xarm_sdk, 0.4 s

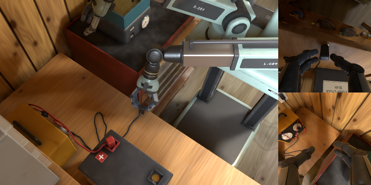R 435 -569 324, 40 -41 -82, -72 -69 0, 50, tips 0 -34 145, 12 33 147, -12 33 147. L 464 -287 44, 47 12 -87, -25 97 0, 30, tips 0 23 145, 12 -25 146, -12 -25 146. Camera 882 12 1030, -40 -31 -86, -60 80 0
right.set_servo_cartesian([435.1, -568.9, 323.9, -180.0, -34.9, -46.1])
right.set_gripper_position(338)
right.move_thumb(0.0, -33.9, 145.4)
right.move_index(11.5, 33.2, 147.0)
right.move_middle(-11.5, 33.3, 147.0)
left.set_servo_cartesian([463.8, -286.9, 44.0, 179.7, 29.1, -165.9])
left.set_gripper_position(205)
left.move_thumb(0.0, 22.9, 144.5)
left.move_index(11.5, -24.6, 145.9)
left.move_middle(-11.5, -24.6, 145.9)

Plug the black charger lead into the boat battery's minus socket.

right.set_gripper_position(339)
right.move_thumb(0.0, -34.5, 146.1)
right.move_index(11.5, 33.3, 147.0)
right.move_middle(-11.5, 33.4, 146.9)
left.set_servo_cartesian([466.4, -286.6, 38.6, 179.8, 29.1, -165.9])
left.set_gripper_position(227)
left.move_thumb(0.0, 26.0, 145.4)
left.move_index(11.5, -24.9, 146.9)
left.move_middle(-11.5, -24.9, 146.9)
